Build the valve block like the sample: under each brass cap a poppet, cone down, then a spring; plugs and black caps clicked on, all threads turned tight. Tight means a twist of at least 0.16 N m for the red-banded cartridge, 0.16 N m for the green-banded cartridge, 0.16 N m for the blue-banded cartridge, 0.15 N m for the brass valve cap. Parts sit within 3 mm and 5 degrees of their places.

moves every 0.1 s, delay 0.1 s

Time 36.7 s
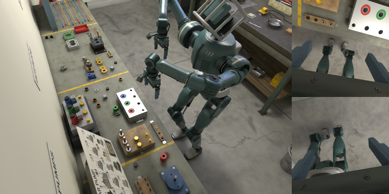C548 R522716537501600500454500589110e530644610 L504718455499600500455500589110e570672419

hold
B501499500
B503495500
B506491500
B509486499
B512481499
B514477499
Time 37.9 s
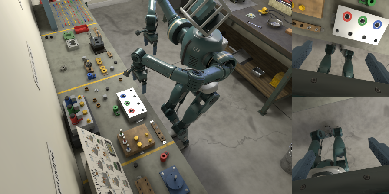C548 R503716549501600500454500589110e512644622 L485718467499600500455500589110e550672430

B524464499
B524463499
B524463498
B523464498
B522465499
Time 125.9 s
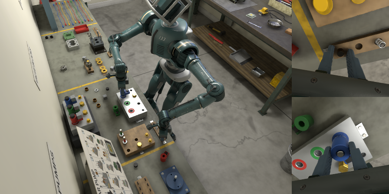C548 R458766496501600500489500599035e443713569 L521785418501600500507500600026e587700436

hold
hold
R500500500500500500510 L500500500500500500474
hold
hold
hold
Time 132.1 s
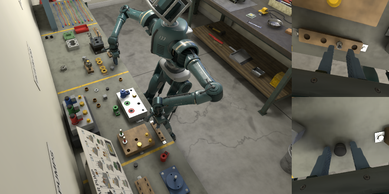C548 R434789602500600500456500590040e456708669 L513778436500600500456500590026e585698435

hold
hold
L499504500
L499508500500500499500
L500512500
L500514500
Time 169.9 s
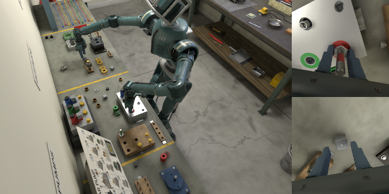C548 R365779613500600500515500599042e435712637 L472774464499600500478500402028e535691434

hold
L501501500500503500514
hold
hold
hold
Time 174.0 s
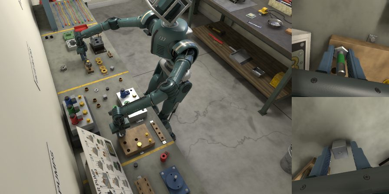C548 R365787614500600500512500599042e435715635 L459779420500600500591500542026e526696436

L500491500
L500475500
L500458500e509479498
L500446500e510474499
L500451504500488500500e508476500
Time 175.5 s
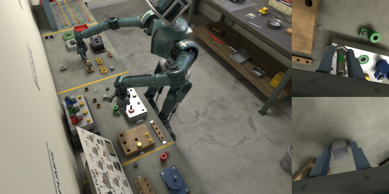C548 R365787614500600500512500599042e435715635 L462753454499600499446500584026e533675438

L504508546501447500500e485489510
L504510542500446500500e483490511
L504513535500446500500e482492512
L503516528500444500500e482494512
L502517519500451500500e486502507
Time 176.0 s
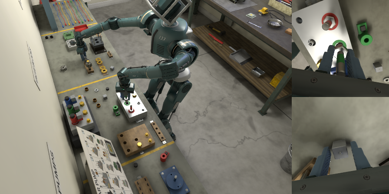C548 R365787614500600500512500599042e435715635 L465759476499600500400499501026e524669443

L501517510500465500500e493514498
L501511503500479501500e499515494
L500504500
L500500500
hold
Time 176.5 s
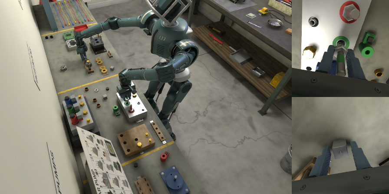C548 R365787614500600500512500599042e435715635 L465765480499600500410499456026e520673444

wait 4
L500499499
hold
hold
L500500500
L499502501501501499500
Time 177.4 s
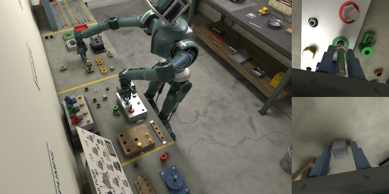C548 R365787614500600500512500599042e435715635 L465765480499600500410499456026e520673444

L498504501e498509498
L499506501e499512497
L500507500e500511497
L500510500e499512497
L500511500500501500500e498514497
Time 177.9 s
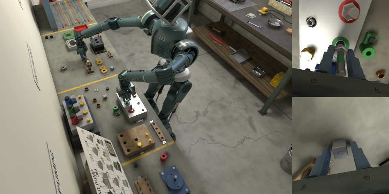C548 R365787614500600500512500599042e435715635 L465768480500600500410500457026e520677443

L501511500e498512498
L500509500e498510499
L499505500e498507500
L500503500500503500500
L500501500500523500500
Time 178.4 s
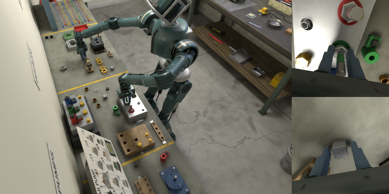C548 R365787614500600500512500599042e435715635 L464773480500600500409500458026e519683442

L500501500501545500500
L500501501501555500500e501502499
L500501501501557500500
L501501501501557500500e501502499
L501501501501557500500
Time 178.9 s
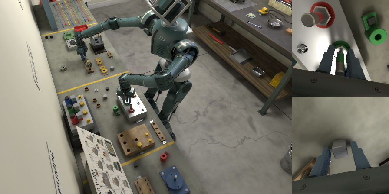C548 R365787614500600500512500599042e435715635 L464773480500600500406500533026e519684441

L501501501501557500500e501502499
L501501501502557500500
L501501501502557500500e503502498
L501501500501557500500
L501501500501557500500
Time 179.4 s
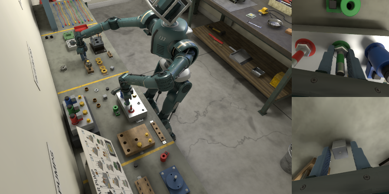C548 R365787614500600500512500599042e435715635 L464773480499600500484500599026e520685441

L501501500501556499500e501501499
L501501500501557499500
L501501500501557499500e501502499
L501501500501557499500
L501501500501557499500e501501499
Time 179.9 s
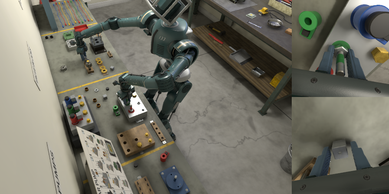C548 R365787614500600500512500599042e435715635 L464773480499600500579501561026e520686440

L501500500501557499500
L501500499501556499500e500501500
L501500499501556499500
L501500499501557499500e500501500
L500500499501557499500
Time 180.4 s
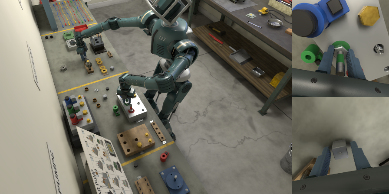C548 R365787614500600500512500599042e435715635 L464773480499600500592501460026e521687440

L500500500500557499500e499502500
L500500500500557500500
L500500500501557500500e500500500
L500500500501557500500
L500500500501553500500e500501500
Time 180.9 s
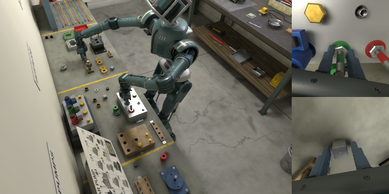C548 R365787614500600500512500599042e435715635 L464773480499600500509500400026e521688440

L500500500501533500500
hold
hold
hold
L500501500501500500512
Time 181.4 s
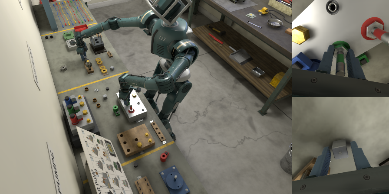C548 R365787614500600500512500599042e435715635 L464773480499600500459500409026e521688440

hold
hold
hold
L500500500500487500500
L500500500500464499500e499497501
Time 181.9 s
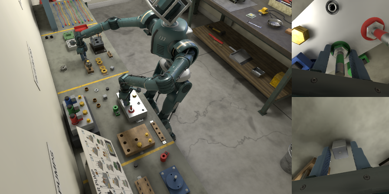C548 R365787614500600500512500599042e435715635 L464774480499600501459500409038e521688440

L500499500499448499500
L500499500499443500500
L500500501499442500500e500498500
L500501500500442499500
L500500500500442500500
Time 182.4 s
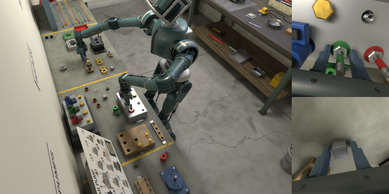C548 R365787614500600500512500599042e435715635 L465773480500600500546500411038e521687440

L500500500499442500500e500499500
L500500500499442499500e497497502
L500500500500442499500
L500500500500442500500e501497500
L500500500499442500500
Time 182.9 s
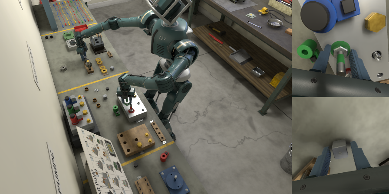C548 R365787614500600500512500599042e435715635 L464773480500600501600500500038e520687440

L500499501499443499500
L500500501500443499500e500497500
L500500500500442500500
L500500500499442500500
L501500500499442499500e499497501
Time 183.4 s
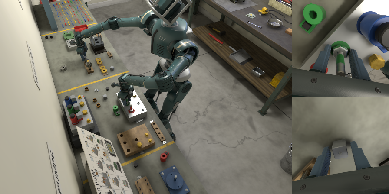C548 R365787614500600500512500599042e435715635 L464773480500600501546499589038e520686440

L500500500500442499500
L499500500500442500500e498497502
L500500500499442500500
L500499500499442500500
L500499500500442500500e501497500
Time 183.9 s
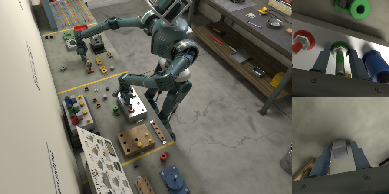C548 R365787614500600500512500599042e435715635 L464773480500600501442499582038e520685441

L500500500500442499500
L500500500499443499500
L500500500499456500500e499497501
L501500500500478500500
hold
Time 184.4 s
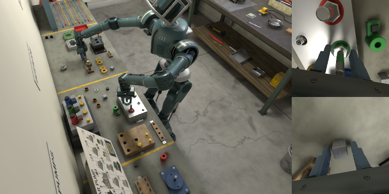C548 R365787614500600500512500599042e435715635 L464773480500600500400500495038e519684441

hold
hold
L500500500500500500462
hold
hold
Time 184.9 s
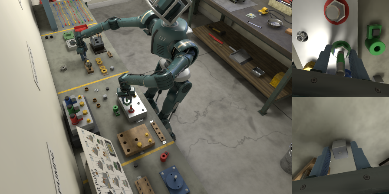C548 R365787614500600500512500599042e435715635 L465773480500600501401500489032e519683441

hold
hold
hold
L500500500500514500500
L500500500500537500500e500500500
L500500499500552501500
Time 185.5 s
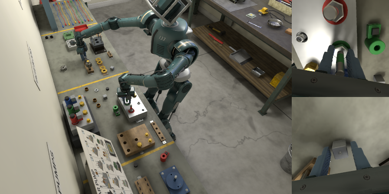C548 R365787614500600500512500599042e435715635 L464773480500600501400500497026e519684441

L500500499500557501500
L500500499500558501500e500501500
L499500500500558501500
L499500500500558500500
L499500500501558500500e501501499
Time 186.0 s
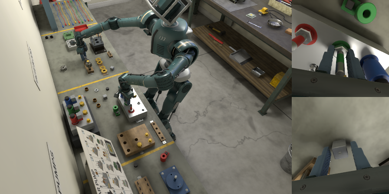C548 R365787614500600500512500599042e435715635 L465773480500600500447500585026e519684441

L500500500501558500500
L500500500501559500500e500501500
L500500500501559500500
L499500500501558500500
L500500500501558499500e500501500
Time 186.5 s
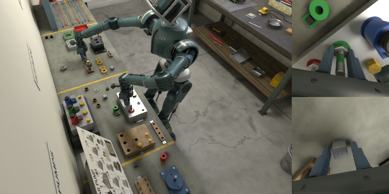C548 R365787614500600500512500599042e435715635 L465773480499600499552501585026e520685441

L500500500501558499500
L500500500501558499500
L500500500501558499500e501501499
L500500500501558499500
L500500500500558499500e498501501
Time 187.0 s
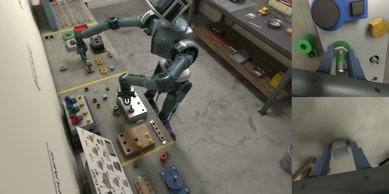C548 R365787614500600500512500599042e435715635 L464773480499600500600501493026e520686440

L500500500500558499500
L500500500500559499500e500500500
L500500500500559499500
L500500500500558499500e500500500
L500500500500558499500
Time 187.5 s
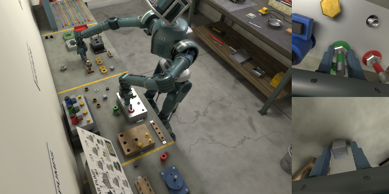C548 R365787614500600500512500599042e435715635 L464773480499600500539500408026e521687440

L500500500500558499500e498500501
L500500500500545499500
L500500500500522499500
hold
hold
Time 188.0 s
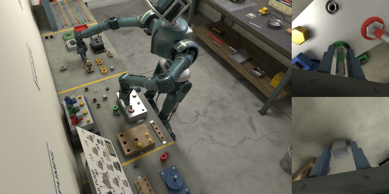C548 R365787614500600500512500599042e435715635 L464773480499600500457499410026e521688440

L500500500500500499512
hold
hold
hold
L500500500500496500500
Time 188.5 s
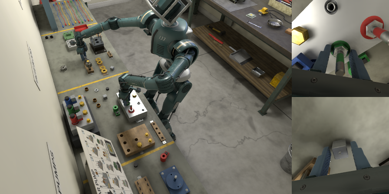C548 R365787614500600500512500599042e435715635 L464773480499600500457500410038e521688440

L500500500500476500500
L500500500500454500500e499498501
L500500500499444500500
L500500500499443500500
L501501500500442500500e499498501
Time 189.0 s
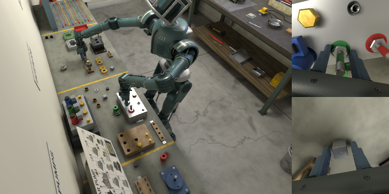C548 R365787614500600500512500599042e435715635 L464773480499600500513500401038e520687440

L501500500500442500500
L500500500500443500500
L500500500500443500500e499499501
L500500500499442500500
L499499500499442500500
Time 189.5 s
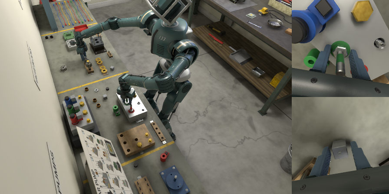C548 R365787614500600500512500599042e435715635 L465774480500600500594501465038e520687440

L500500500500442500500e499498501
L500500500500442500500
L500500500500442500500
L500500500500442500500e499498501
L500500500500443500500
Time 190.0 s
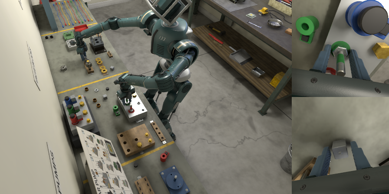C548 R365787614500600500512500599042e435715635 L464773480499600500574500567038e520686440

L500500500500443499500
L500500500500442499500e499498501
L500500500499442500500
L500500501499442500500
L500500500500442500500e499497501
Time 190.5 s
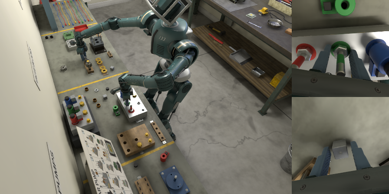C548 R365787614500600500512500599042e435715635 L464774480500600500475500597038e520685441

L500500500500442500500
L500500500500443500500
L501500500500443500500e501497500
L500500499500446500500
L500500500500466500500
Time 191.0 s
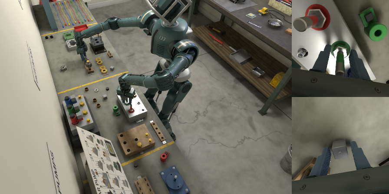C548 R365787614500600500512500599042e435715635 L465774480500600501403499523038e519684441

L500500500500488500500
hold
hold
L500500500500500500462
hold
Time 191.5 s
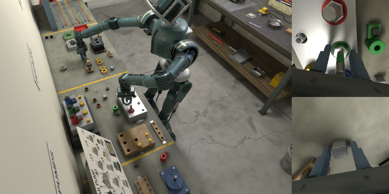C548 R365787614500600500512500599042e435715635 L465773480499600501400499493038e519684441

hold
hold
hold
hold
L500500500500513500500
L500500500499537500500e497499502
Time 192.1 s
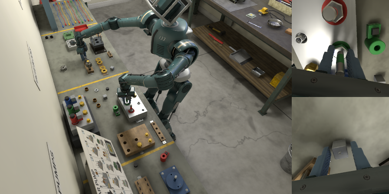C548 R365787614500600500512500599042e435715635 L464774480499600501400499492026e519684441

L500500500499552500500
L500500500499557500500
L500500500500558500500e500501500
L500500500500558500500
L500500500500558500500
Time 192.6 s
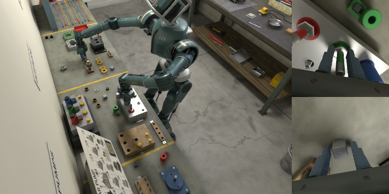C548 R365787614500600500512500599042e435715635 L464774480499600500432500574026e519684441

L500500500500558500500e500501500
L500500500500558499500
L500500500500557499500e501500499
L500500500500557499500
L500500500500558499500e501500499
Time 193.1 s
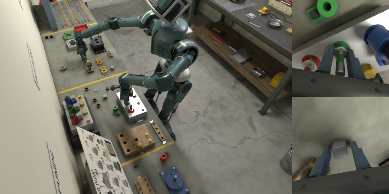C548 R365787614500600500512500599042e435715635 L464774480499600499534501594026e520685441

L500500500500558499500
L500500500500558499500e501500499
L500500500500558499500
L500500500500558499500e500499500
L500500500500558499500
